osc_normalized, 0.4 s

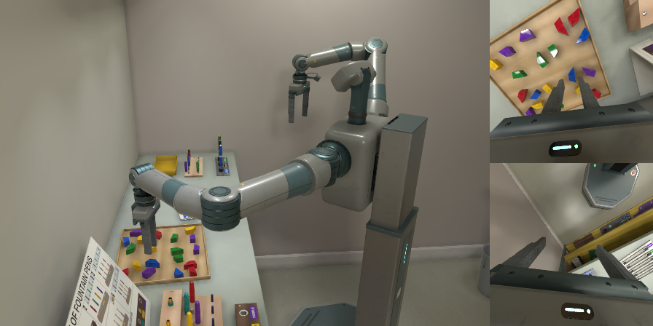R 469 -357 304, 0 0 -100, 0 100 0, 128. L 500 612 80, 0 -1 -100, -44 90 -1, 36. Base. Camera -452 1459 886, 52 -77 -38, -83 -56 0

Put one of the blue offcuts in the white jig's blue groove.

[0.000, 0.000, 0.000, 0.000, 0.000, 0.000, -1.00, 0.001, 0.005, -0.058, 0.000, 0.000, 0.000, 0.44, 0.000, 0.000, 0.000]
